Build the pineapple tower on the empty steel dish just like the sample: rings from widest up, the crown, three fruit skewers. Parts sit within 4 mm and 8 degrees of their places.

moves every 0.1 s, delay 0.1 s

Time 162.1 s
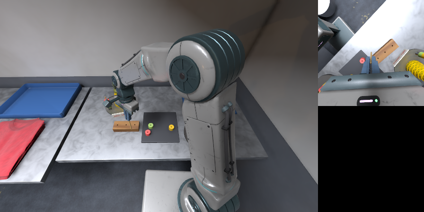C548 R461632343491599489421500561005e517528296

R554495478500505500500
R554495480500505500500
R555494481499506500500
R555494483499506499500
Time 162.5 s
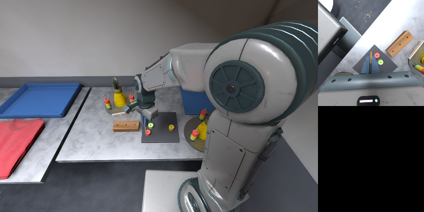C548 R483630334490599490425499567005e528521281

R555495486499505499500
R556495488500505499500
R557495490500505500500
R558494493500505500500
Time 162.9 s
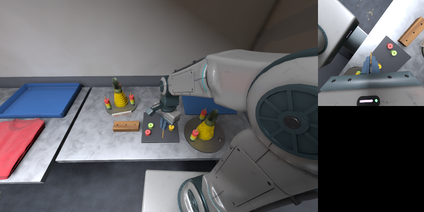C548 R506627329490599491431500572005e536519267

R557494495500505499500
R557494498499506499500
R558495500499506499500
R559495503500505499500
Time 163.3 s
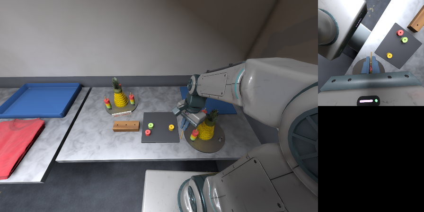C548 R529625327489599491437500578005e539519258

R558495505500505499500
R558494507500505499500
R558495510500505499500
R558495512500505499500
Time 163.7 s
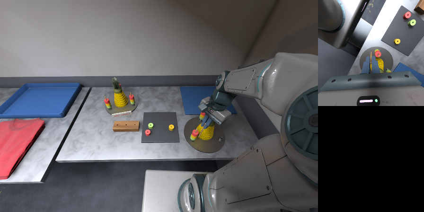C548 R553623329488599492443499582005e540519259

R557496513500505499500
R556498515500505499500
R553504515500505499500
R545515513500504500500
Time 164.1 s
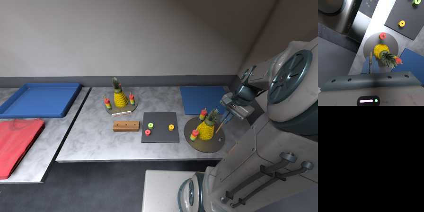C548 R575622334488599493449500586005e542520270

R536525511500503500500
R524533508500502499500
R513535505
R505529501
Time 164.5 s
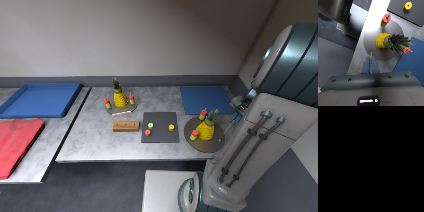C548 R588633338487599493452500588005e548523286

R502521500
R500514500
R499509500
R500506500
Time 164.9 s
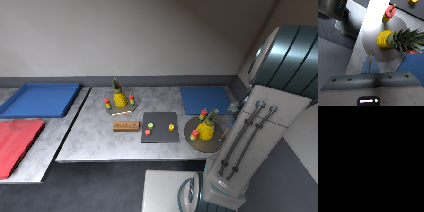C548 R589641338488599493452500588005e550525293

R500504500
hold
hold
R500500500
hold
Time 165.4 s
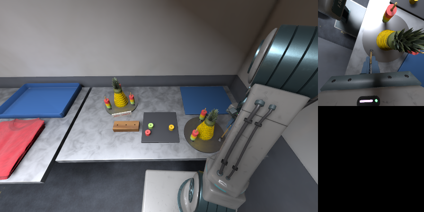C548 R589642338488599494452500588005e550525294

hold
R501504501
R502507502
R502510502
R501510501
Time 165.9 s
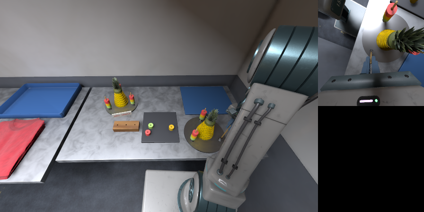C548 R589644339488599493452500588005e551526296

R500512499
R500513500
R501513500
R500511500
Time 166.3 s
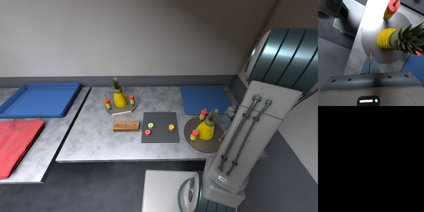C548 R590649339488599493452500588005e552528299

R500507500
hold
hold
R500501500500500500517
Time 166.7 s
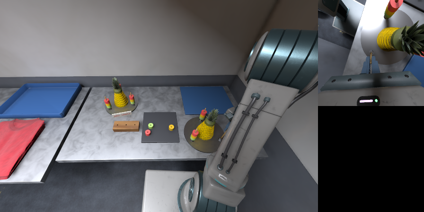C548 R590651339488599494452500588005e553529301

hold
hold
hold
R500495500
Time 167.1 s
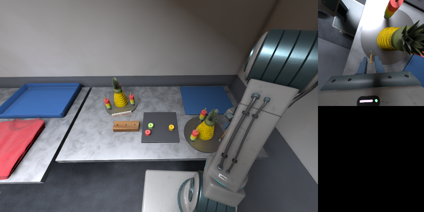C548 R590652339488599494452500588022e553529301

R500487500
R500473500
R500459500
R500449500
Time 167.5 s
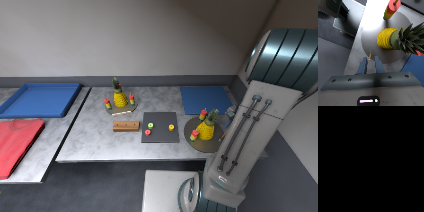C548 R590646339488599493452500588022e552527297

R498444500
R493443501499500501500
R486445502499500502500
R476454505498499503522
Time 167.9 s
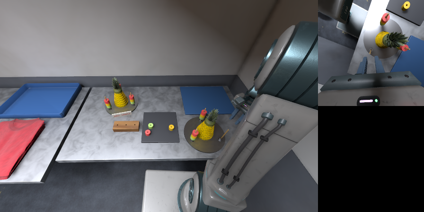C548 R589624339488599494452500588022e547522284

R464466508498498504500
R453481510497497504500
R446495511497497505500
R443505511497497506500
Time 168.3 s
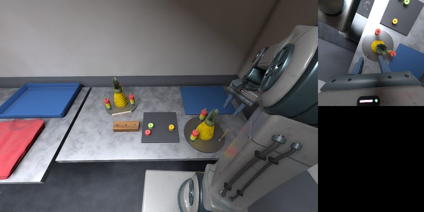C548 R575610342484598491450500587044e543520276

R443509512497498506500
R443511512497498505500
R443513512497497505500
R444516511497497506500
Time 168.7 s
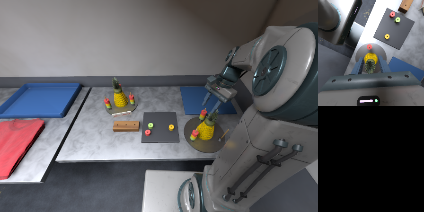C548 R552613346477596486447500585044e541520277

R445517511497498506500
R445519511497498505500
R445520511497497505500
R446522511497497505500
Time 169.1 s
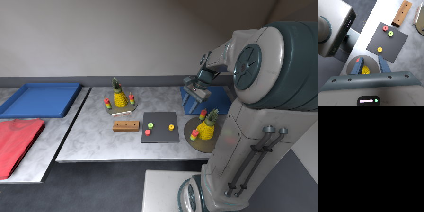C548 R529619350471594480444500583044e538522285

R448523511497498505500
R448524511497498505500
R449526511497498505500
R452528510498498504500
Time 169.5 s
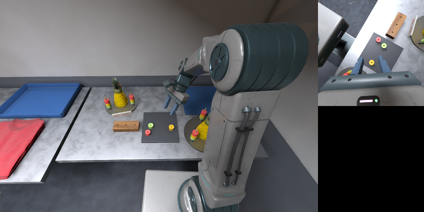C548 R507629354466591475441501581044e533526296

R456532509498498504500
R463536508498498504500
R472541507
R482544505499499502500
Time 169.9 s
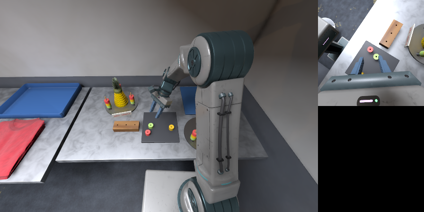C548 R489642358462588470438501579044e527533310

R489543502
R495538502
R499528501
R500518500
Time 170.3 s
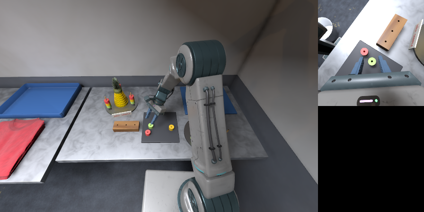C548 R483659359461586468438501578044e523541322

R500510500
R500505500
hold
hold
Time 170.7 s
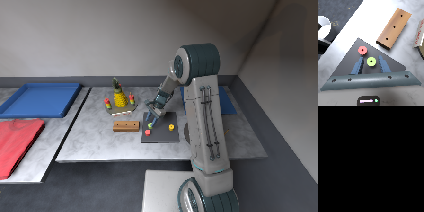C548 R483664359461587469438500578044e523544325

hold
R501507500
R502515501
R501521501
R500520501
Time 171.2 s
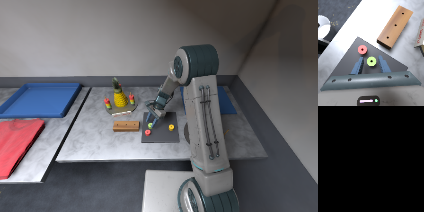C548 R484667359461587469438500578044e523546327

R500514500
R501507500
hold
hold
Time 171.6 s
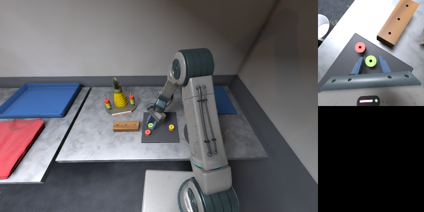C548 R484673359461587469438500578044e523549330

R500500500
R500500500500500500481
hold
hold
hold
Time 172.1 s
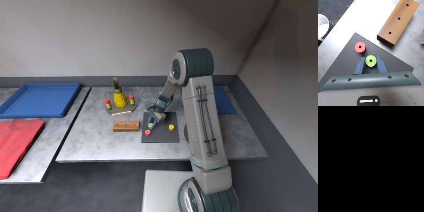C548 R484673359461587469438500578030e523549330

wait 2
R500492499500500500490
R501482498
R506470493
R514464487500501500500
